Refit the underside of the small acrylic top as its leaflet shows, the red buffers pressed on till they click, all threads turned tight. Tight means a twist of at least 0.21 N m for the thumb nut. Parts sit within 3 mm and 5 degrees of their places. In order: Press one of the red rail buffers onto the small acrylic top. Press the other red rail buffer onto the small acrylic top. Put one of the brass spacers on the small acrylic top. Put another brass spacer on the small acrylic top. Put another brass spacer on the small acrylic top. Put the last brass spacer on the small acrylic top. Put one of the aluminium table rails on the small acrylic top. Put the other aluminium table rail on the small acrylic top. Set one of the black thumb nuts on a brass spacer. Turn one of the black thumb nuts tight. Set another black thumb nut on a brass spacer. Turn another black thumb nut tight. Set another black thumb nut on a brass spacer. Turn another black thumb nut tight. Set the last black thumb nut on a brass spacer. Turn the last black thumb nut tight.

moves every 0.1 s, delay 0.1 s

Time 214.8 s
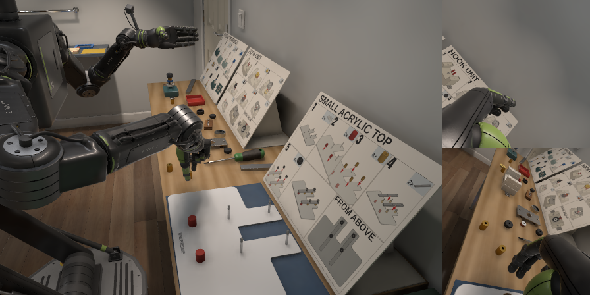C528 R477614435498600506511494599028t515526624i523568626m507568626r490540566l478539559e431559349 L465542536564493423424505436096t515512623i521394624m504394625r487393622l472396602e361598575

R491504549e522515524
R492508539
R495515524500501499500
R497514511
hold
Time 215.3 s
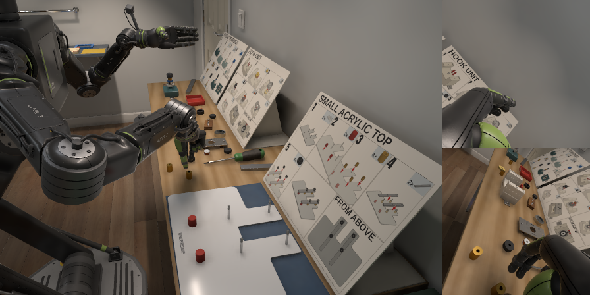C528 R474619456500600506511494599028t515526624i523568626m507568626r490540566l478539559e441567361 L466542536564493423424505436096t515512623i521394624m504394625r487393622l472396602e362598575

hold
hold
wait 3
R500500499
hold
hold
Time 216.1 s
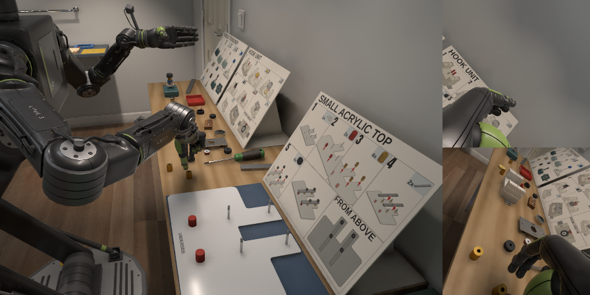C528 R474620456501600507511493599028t515526624i523568626m507568626r490540566l478539559e441567361 L465542536564493423424505436096t515512623i521394624m504394625r487393622l472396602e361598575

R499506499
R499513498
R499516499500499500500
R499516500
R499515501
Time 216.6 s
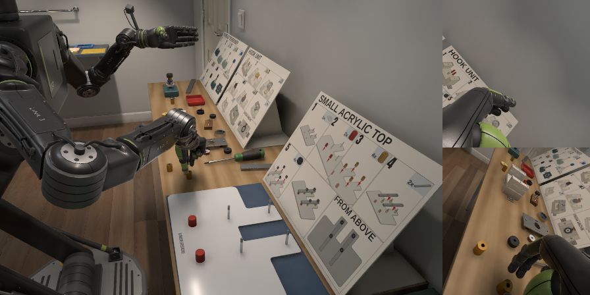C528 R474625456501600507510493599028t515526624i523568626m507568626r490540566l478539559e441569362 L465542536564493423424505436096t515512623i521394624m504394625r487393622l472396602e361598575

R499512501
R499507500
hold
hold
hold
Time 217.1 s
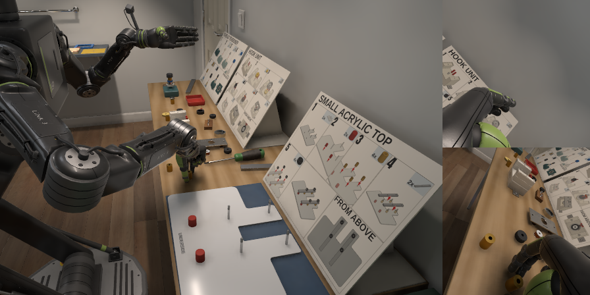C528 R474631456501600507510493599028t515526624i523568626m507568626r490540566l478539559e440572363 L465542536564493423424505436096t515512623i521394624m504394625r487393622l472396602e361598575

Rt500511500i500489500m500489500
Rt500504499i500497499m500497499l501500500
Rt500503500i500495499m500496499l501500501
Rt500504500i500495500m500495500
Rt500502500i500497500m500496500
Rt500504500i500496500m500495500
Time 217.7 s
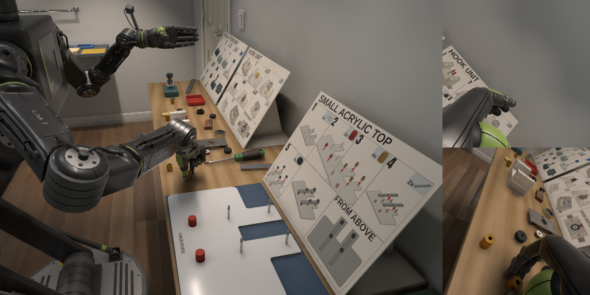C528 R474631456501600507510493599016t515531624i524561625m507562625r490540566l479539560e440572363 L465542536564493423424505436096t515512623i521394624m504394625r487393622l472396602e361598575

Rt500503499m499498499
Rt501510497i499496499m499495498r500500498l500500498
Rt501516494i499493497m499492496r500500497l500500497
Rt501516494m500491496l501500497
Rt501513496i499495498r500500497l501500497
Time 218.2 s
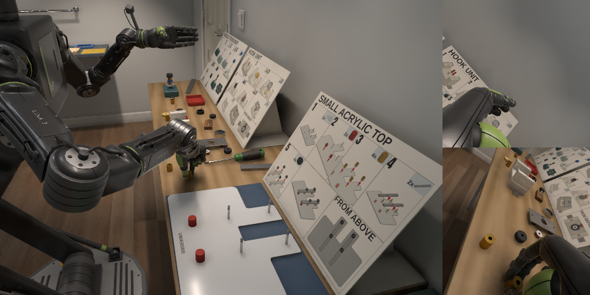C528 R474631456501600507510493599009t516535624i523557625m506560626r490540564l479539558e440572363 L465542536564493423424505436096t515512623i521394624m504394625r487393622l472396602e361598575

Rt500509498i499498500m500492497r500500497
Rl500500498
Rt499509497r500500497l500500498
Rl500500498
R500490499
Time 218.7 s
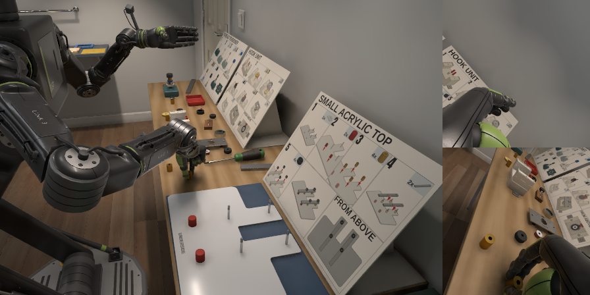C528 R474631456501600507510493599008t516535624i523556625m506560626r491540560l479539555e440572363 L465542536564493423424505436096t515512623i521394624m504394625r487393622l472396602e361598575

R501475499500501500500r499501498l500501498
R506463495500505499500
R513458487500509500500
R523463479500512500500r500501499l500501499
R532473473500514500500
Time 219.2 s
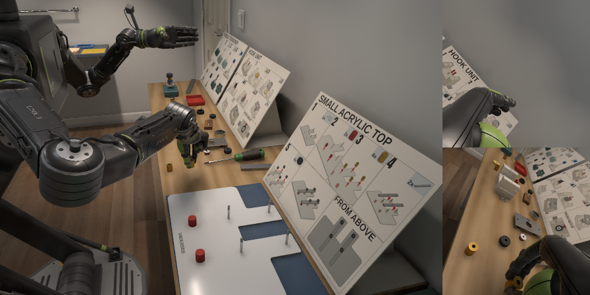C528 R477617453502600507517493598008t516535624i523556625m506560626r490541557l479540552e440566360 L465542536564493423424505436096t515512623i521394624m504394625r487393622l472396602e361598575

R538483469501515500500
R540492467501515500500t498509497m500492496r500501499l500501499e496491493
R540497467500515500500e498493496
R539498467499515500500e500496499
R540500467500515500500t499511496r500501499e502498501
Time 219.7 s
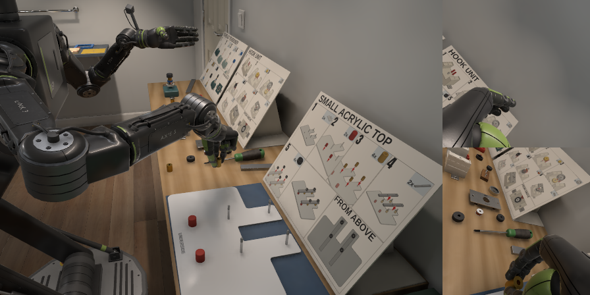C528 R498609437503600507544493590008t515535624i523555625m507560626r490542556l478542551e438560355 L466542536564493423424505436096t515512623i521394624m504394625r487393622l472396602e362598575

R540501467500515500500t499510497
R540501467500514499500t499511497
R539502468500513499500t500512497i500497499m499491496
R533506473500511500500t500514495i499496498m499490495
R524511480499507500500t500515495
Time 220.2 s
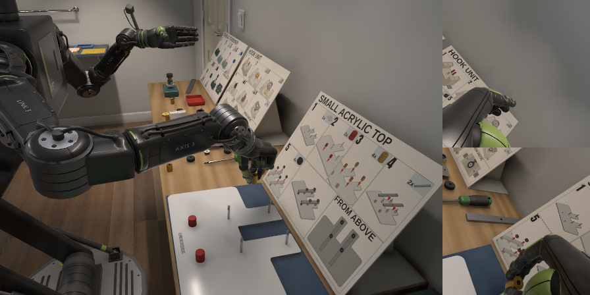C528 R521610419505600506566493574008t515535624i523555625m507560625r490543555l478542551e440561357 L465542536564493423424505436096t515512623i521394624m504394625r487393622l472396602e362598576

R513511489499504499500i499495498m500488495
R505505496t500515495
R500500500t499513496i500497499m500490496
Rt499510497i500499500
hold
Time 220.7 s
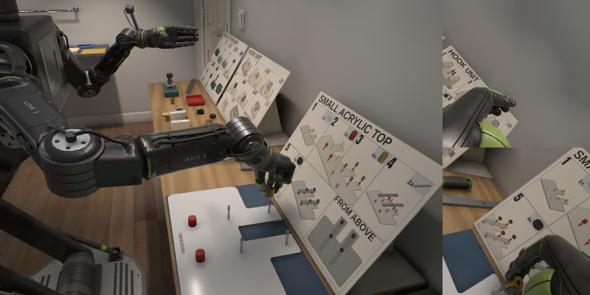C528 R528615413505600505572493569007t515535624i524554624m507560626r490543555l478542551e442562360 L465542536564493423424505436096t515512623i521394624m504394625r487393622l472396602e362598576

hold
hold
R499498501
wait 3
R498502501
R497505502499500499500
